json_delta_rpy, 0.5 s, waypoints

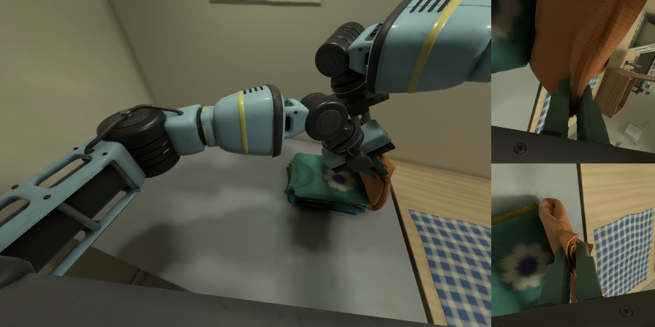R 588 -265 999, -8 -60 -79, -7 -79 61, 8. L 466 -265 972, -5 -80 -60, -5 -59 80, 9. Base. Head 6 49. Camera 207 8 1261, 66 7 -75, 10 -99 0

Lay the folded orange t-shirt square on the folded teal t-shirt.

{"right": {"position": {"x": 3.0, "y": 33.0, "z": -27.1}, "rotation": {"roll": 3.2, "pitch": 0.1, "yaw": -0.1}, "grip": 0.06}, "left": {"position": {"x": 2.7, "y": 27.5, "z": -23.6}, "rotation": {"roll": 5.2, "pitch": -0.7, "yaw": 0.0}, "grip": 0.05}}
